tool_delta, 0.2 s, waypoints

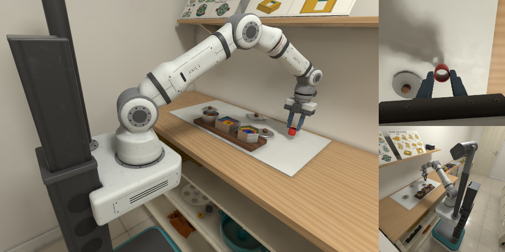R 483 362 797, 0 100 0, 65 0 -76, 31. Base. Camera 433, 2 43 90, 100 -4 0

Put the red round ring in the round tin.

R484471466500500500495
